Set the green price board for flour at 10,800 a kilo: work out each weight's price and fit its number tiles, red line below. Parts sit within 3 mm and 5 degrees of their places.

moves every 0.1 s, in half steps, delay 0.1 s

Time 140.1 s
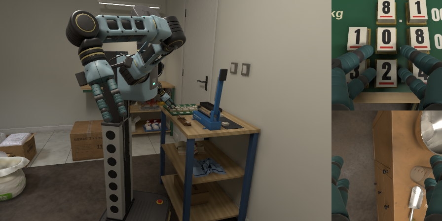C516 R468536373537591480522470407111t519434631i519566631m481566631r481434631e503482437 L517605671562577516525500403035t519526631i519474631m481476630r481525631e440572600

L500478500m500498501
L500484500m500500501
hold
Lm500501500
hold
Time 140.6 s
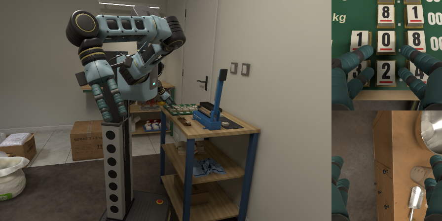C516 R468536373537591480522470407111t519434631i519566631m481566631r481434631e503482437 L517602671562577516525500403035t519526631i519474631m481473631r481525631e440572600

hold
L500484502t500512500i500488500m500489500r500512500
L500466502t500522500i500478500m500478500r500523500
L497440504i500479500r500521500
L493422505
L482402507
L468396508
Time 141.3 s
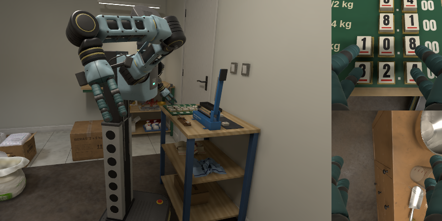C516 R468536373537591480522470407111t519434631i519566631m481566631r481434631e503482437 L517593671562577516525500403076t519546631i519455631m481454631r481545631e438570603

L444406516
L421428521
L407456527500500498500e478480488
L408480525e496500481
L422496522e503508482
